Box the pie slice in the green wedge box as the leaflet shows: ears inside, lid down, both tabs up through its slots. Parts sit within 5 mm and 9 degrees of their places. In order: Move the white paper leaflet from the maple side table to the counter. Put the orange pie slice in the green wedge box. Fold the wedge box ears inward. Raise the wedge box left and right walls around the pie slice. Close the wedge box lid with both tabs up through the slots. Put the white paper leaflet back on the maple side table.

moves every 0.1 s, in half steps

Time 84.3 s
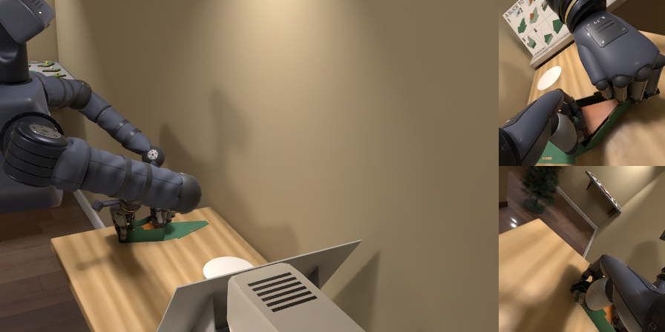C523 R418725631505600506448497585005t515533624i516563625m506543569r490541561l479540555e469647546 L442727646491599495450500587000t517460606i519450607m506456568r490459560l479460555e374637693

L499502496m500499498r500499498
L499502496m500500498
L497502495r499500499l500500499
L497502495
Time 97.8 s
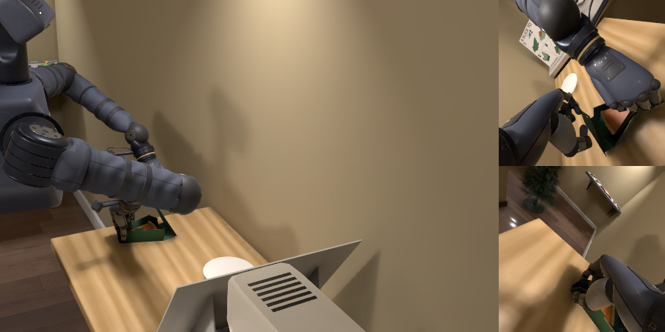C523 R418725631506599508448497585009t515531625i515567626m507543573r490540564l479539558e469647546 L443707646517598510450500587010t517471607i518435608m506457574r490460566l479461559e362625697

R495502495514502474500 L521522511491500519500t500497499i500502499m500500497r500500498l500500498
R495502495519502468500t500501500 L527526512489500523500i500501499r500500497
R496502497519502468500 L527526512487500522500i500501500m500500497r500500497l501500497e548512491
R494502497519502468500 L525528512487500522500m500500497r500500497l501499498e550518487
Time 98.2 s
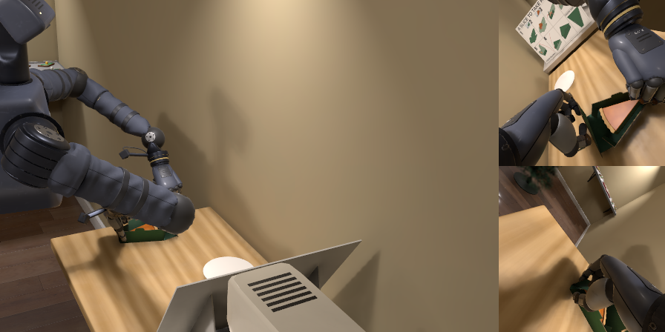C523 R418725631525595519448497585010t514530625i515567626m507543573r490540565l478539559e466657541 L447712648503600502450500587007t517469606i518437607m506457571r490460563l479461557e371628696

R494502497519502466500t501501499 L524532514489500523500t500499500i500501500r500499498
R494504497519500466500 L523538511489500521500i500501500
R494504497519500468500 L523540511489500519500i500502500r500499499l500500499
R494504497519500468500e475532494 L521542511492500515500t500498500m500500499
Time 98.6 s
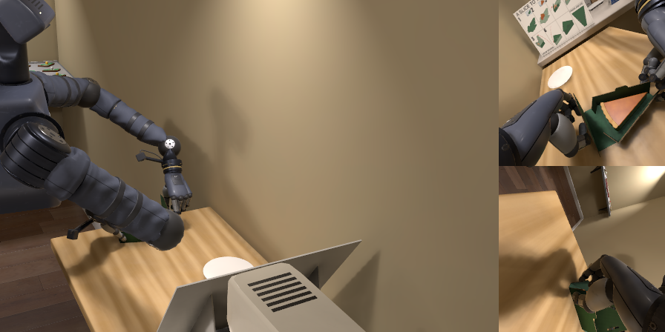C523 R417726631547583531448497585010t515530624i515567626m507543573r490540565l478539559e460666538 L452719651487599492450500587006t517468606i518438607m506457569r490459561l479460555e381635692

R494504497519500466500 L517542509495500509500i500502500m500499498r500500498l500500499
R494504497519500466500 L513540506497500506500t500498499i500502500l500500499
R494506497517500466500 L509538505t500498499r500500499
R496504497517500466500e466536487 L507536505i500502500r500499499
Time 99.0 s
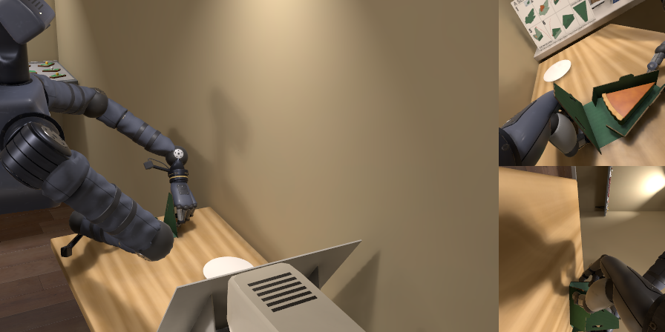C523 R417726630566562542448498585010t515530624i515567626m507543573r490540565l478539559e455672536 L455729652482598489450500587003t517466605i518440607m506456567r490459560l478460554e387641688

R496504497516500470500e462538480 L506532503t500498500
R498504498511500481500 L502520502
R498502500505500491500 L502508500i500501500
R500500500 Lt500498501i500503501m500501508r500502507l501501506
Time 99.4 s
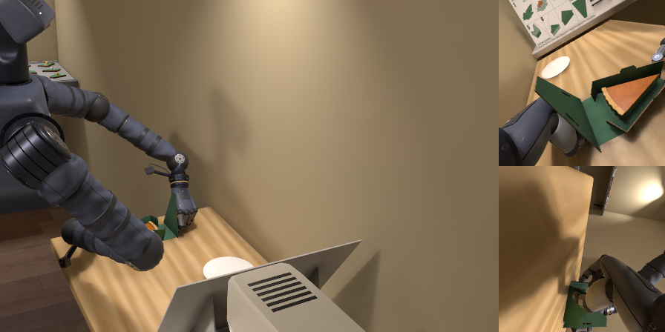C523 R417726630573550546448499585010t515530624i515567626m507543573r490540565l478539559e449678534 L455733653482598489450500587000t517464605i518441607m506456567r490458559l478460554e389644686

L500502500t500497501i500504501
Li500504501m500500506
Lt500498501i500505500l500500501
Lt500497500i501505499
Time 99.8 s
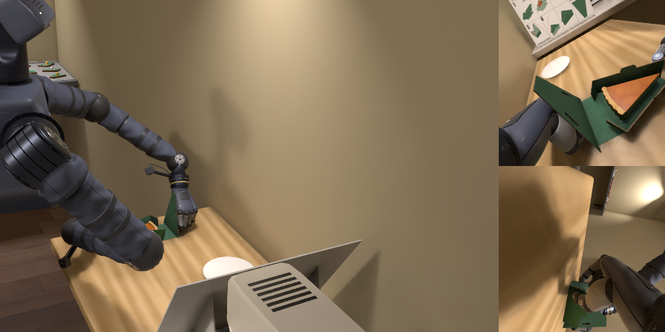C523 R417726630573550546448499585010t515530624i515567626m507543573r490540565l478539559e449678534 L455733653482598490450500587000t517461607i519446608m506457574r490460566l479461560e389644686

Lt500497500
Lt500498500i500501500
Lt500498499i500503499m500500499r500500499l500500499
Lm500500497r500500498l500500498
Lm500500497r500500497l500500497
Lt501498498m500500497r500500497
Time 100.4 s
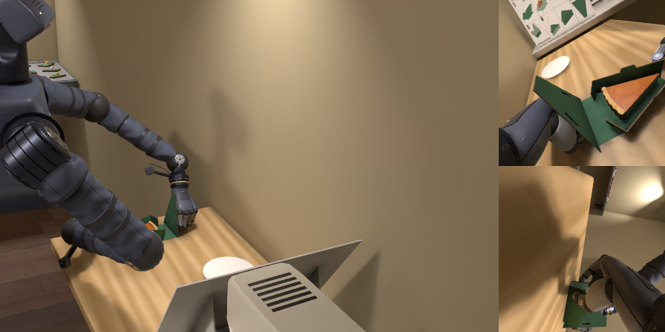C523 R417726630573550546448499585010t515530624i515567626m507543573r490540565l478539559e449678534 L455733653482598490450500587000t517460607i519448608m506456572r490460564l479461558e389644686

Lm500500497r500499498l501499498
L494500499500498500500r500499498
R502500498 L490500497500494500500m500500498l500499499
L488500496500496502500l500500499
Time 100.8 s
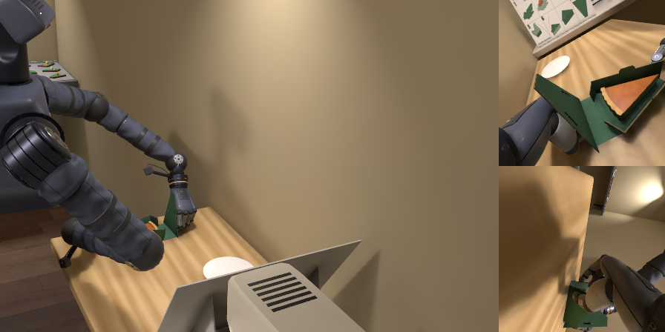C523 R417726630573550546448499585010t515530624i515567626m507543573r490540565l478539559e449678534 L454733652482598489449500586000t518460606i519449608m507456569r490459561l479460556e388644687

L490500497497498504500t500497499i500503498r500499499
R502498498 L494498497497500506500
L496496497495500507500
R502500498 L499492496492500513500
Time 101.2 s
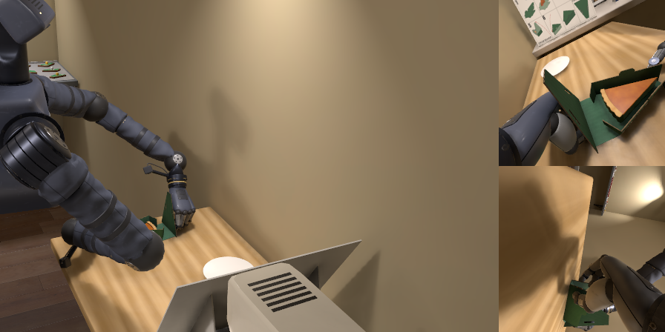C523 R417726630573550546447499585009t515531624i515567626m507543573r490540565l478539559e450678533 L453732652479597487448500585000t517460606i519449608m507456568r490458560l479460555e388644686

L497488495489500521500
L496484497486500524500
L494484497487500522500
R502500500 L493484495490500515500
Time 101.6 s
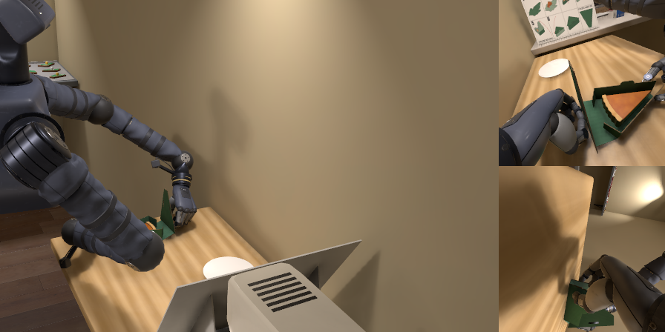C523 R417726630573550546448499585009t516531624i515567626m507543573r490540565l478539559e450678533 L452729651464591478448500585000t517460606i519449608m507456568r490458560l479460555e393646683

Rt499501500 L491486493i501503498m500500499l500500499
L490490497500500502500t501496498m500500498r499500499
L494494497i501504498m500499498r499500498l500499498
Lt500498499i500502499l500499499
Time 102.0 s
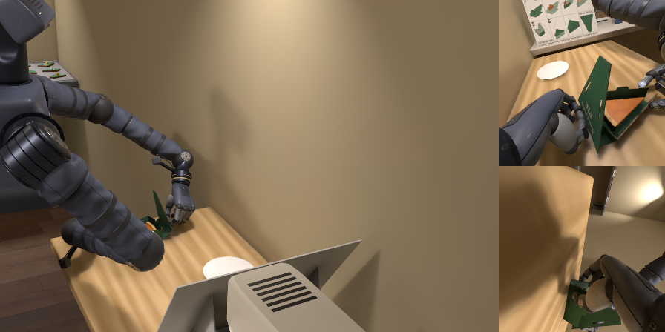C523 R417726630573550546447499585011t515530624i515568626m507543573r490540565l478539559e450678533 L450727650461589476448500585000t517460606i520449607m507456566r490458560l478460554e392645684

Lm500500501r500500499
Lr500500501l501501501
hold
L498500500
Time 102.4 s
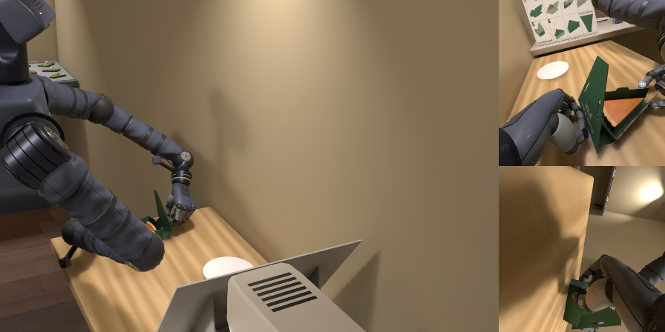C523 R417726630573550546448499585010t515530624i515568626m507543573r490540565l478539559e450678533 L450727650461589476448500585000t517460606i519449607m507456567r490459560l479460554e392645684

L494498499503500496500t501498499i501501499r500500501l500500501
L486496496505500491500m500500501
L481494493508500487500t500499499e468478524
L479494491510500485500t500499499
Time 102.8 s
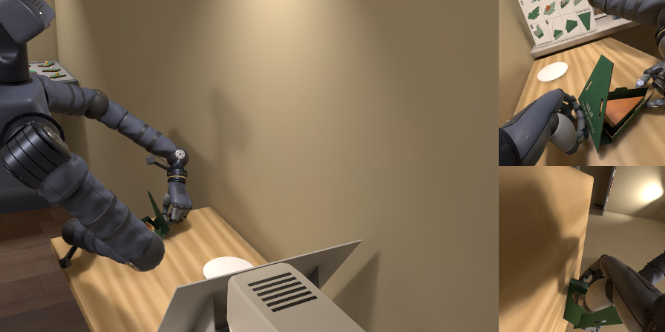C523 R417726630573550546447499585010t515530624i515567626m507543573r490540565l478539559e450677533 L449726649466592479448500585000t518460606i520448607m507456568r490459561l478460555e388642687

L479494489511500481500
L480494487513500478500
L481496489513500478500
L483500491511500479500
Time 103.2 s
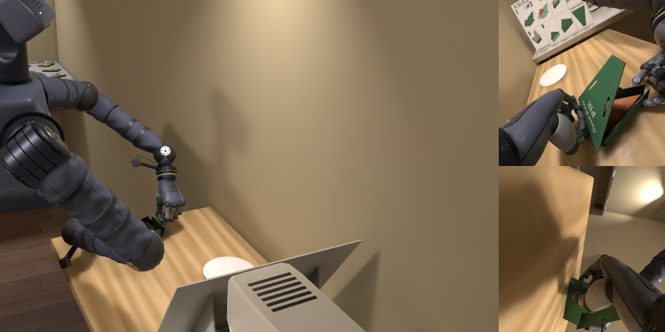C523 R417726630573550546447499585010t515530624i515567626m507543573r490540565l478539559e450677533 L445724647482598489447500585000t517461606i520449606m507456568r490459561l478460555e380638692

L487502494508502485500
L491504495505502491500
L496506499503500496500
hold
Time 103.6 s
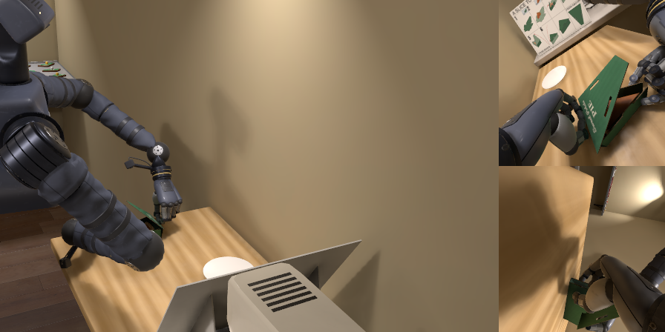C523 R417726630573550546447499585010t515530624i515567626m507543573r490540565l478539559e450677533 L445724647488599492448500585000t517461606i520449606m507456568r490459561l478460555e376636693

hold
R498500500 L496506499
R496500497e490512488
R492500497e486516484
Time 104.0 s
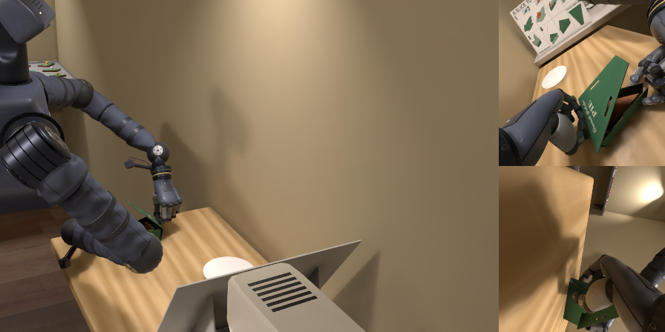C523 R417726629573550546448499585010t515530624i515567626m507543573r490540565l478539559e449678532 L445724647488599492448501585000t517461606i520449606m507456568r490459561l478460555e376636693

R492500497e486514486 Lt500499499
R494500497e491508491
R496500497
Li500500501
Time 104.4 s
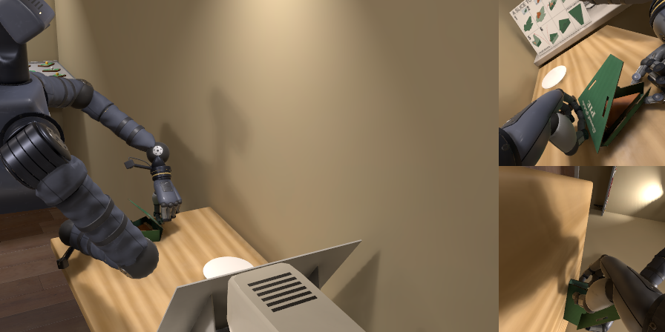C523 R416726629573550546448499585010t515530624i515567626m507543573r490540565l478539559e447680530 L444724647488599492448500585000t517461605i520449606m507456568r490459561l478460555e376637693

hold
hold
L494502499503500496500
L492498499505498493500
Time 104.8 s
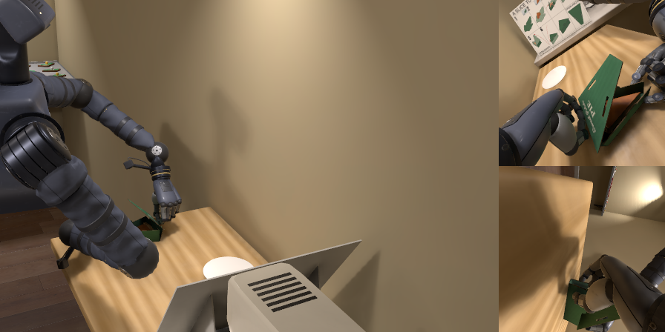C523 R416726629573550546448499585010t515530624i515567626m507543573r490540565l478539559e447680530 L444724647489599493448500585000t517461605i520449606m507456568r490459561l478460555e375636693

L490496497505498493500
L492494497505500493500
L494492497508500489500
L496488497510500485500
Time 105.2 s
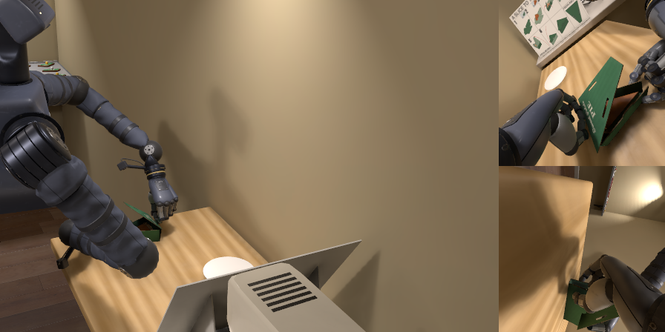C523 R416726629573550546447499585010t515530624i515567626m507543573r490540565l478539559e447680530 L443722646497600498447500585000t517461605i520449607m507456568r490459561l478460555e372634695

R500500500 L491490495513500480500e480478509
L485494492513500478500t501498500
L483498489513500478500i500501500
L483500489511500479500
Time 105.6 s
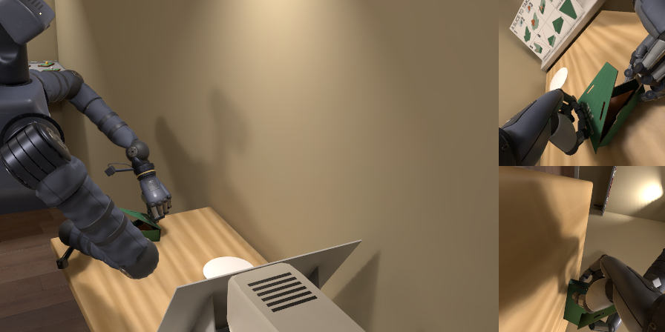C523 R416726629573550546448499585010t515530624i515567626m507543573r490540565l478539559e447681530 L441721645511599507447499585000t518461606i520449607m507456568r490459561l478460555e367631696

L487502492509500483500
L491504495506500489500t500498499i500502499
L496504497505500495500
L498504498503502496500
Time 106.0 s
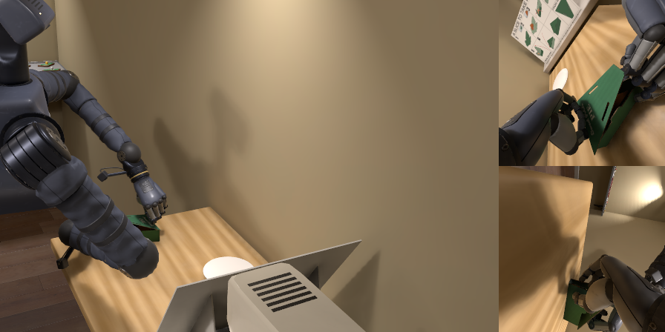C523 R415726629573550546447499585010t515530624i515567626m507543573r490540565l478539559e447681530 L440721644520597513447500585000t517460606i520449607m507456568r490459561l478460555e364631696

hold
L498502500500500500500
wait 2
L498498500
L496494499
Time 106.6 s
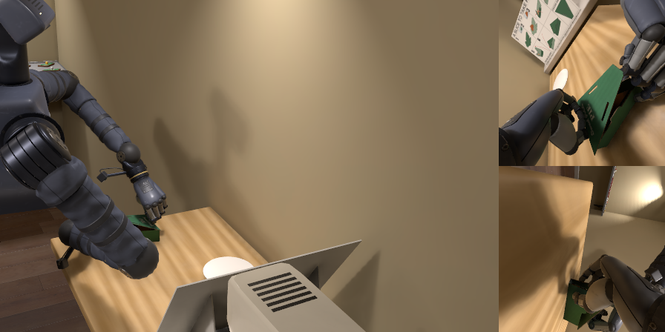C523 R415726629573550546447499585010t515530624i515567626m507543573r490540565l478539559e447681530 L440721644521597513447500585000t517460606i520449607m507456568r490459561l478460555e363631696

L498490500500500502500i500501499
L500490500497500504500
L500492500497500504500
L498494500
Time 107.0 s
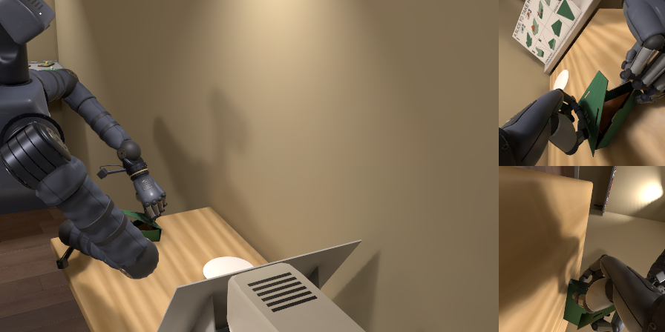C523 R416726629573550546448499585010t515530624i515567626m507543573r490540565l478539559e447681530 L439719644519598511447500585000t517460606i520449607m507456568r490459561l478460555e363630697

L496498497
L494502497500500498500
L495504495503500496500
L495506495503500496500
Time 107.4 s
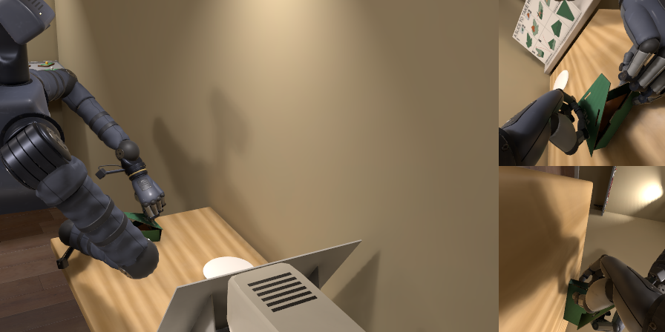C523 R416726629573550546448499585010t515530624i515567626m507543573r490540565l478539559e447681530 L438719643520597512447500585000t517460606i520449607m507456568r490459561l478460555e362630697

L496504497
L498502500
hold
hold
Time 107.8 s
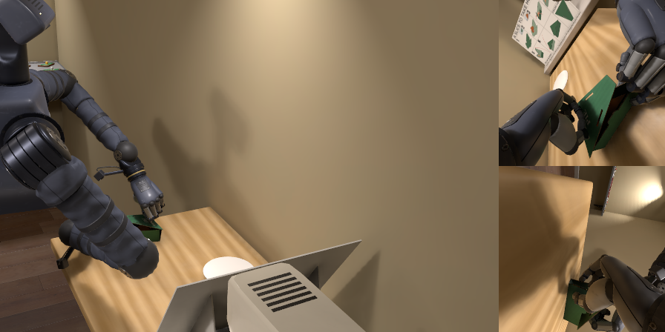C523 R416726629573550546448499585010t515530624i515567626m507543573r490540565l478539559e447681530 L438720643521597512447500585000t517460606i520449607m507456568r490459561l478460555e361631697

hold
L496502497
L494504497
L494504497
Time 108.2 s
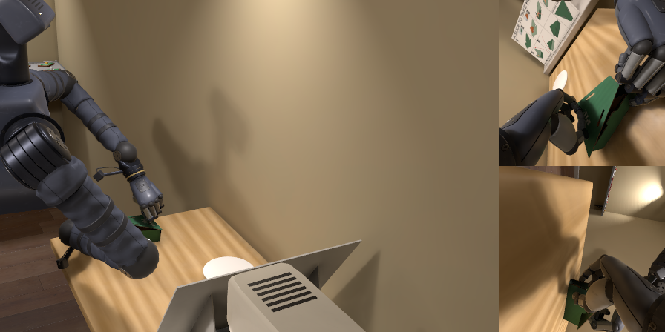C523 R416726629573550546448499585010t515530624i515567626m507543573r490540565l478539559e447681530 L437720643520597512447500585000t517460606i520449607m507456568r490459561l478460555e361631697

L496504497
L497504495
L497504495
L496504497
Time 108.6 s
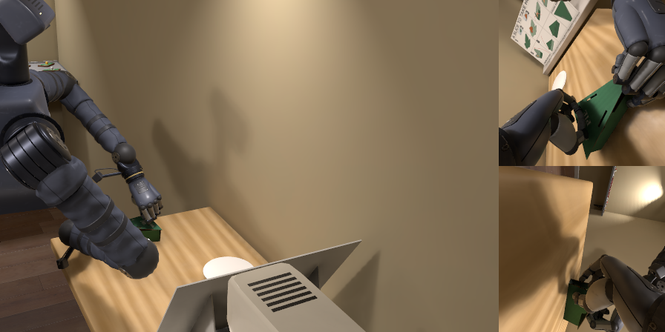C523 R416726629573550546448499585010t515530624i515567626m507543573r490540565l478539559e447681530 L436721642520597512447500585000t517460606i520449607m507456568r490459561l478460555e361631696

hold
L498504500t500499499i500501500
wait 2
Rt501505499i501494498m500500499l501500499 L496504499
Rm500500498r500500498l501500498 L496504497
Rm500500497r500500497 L494504497
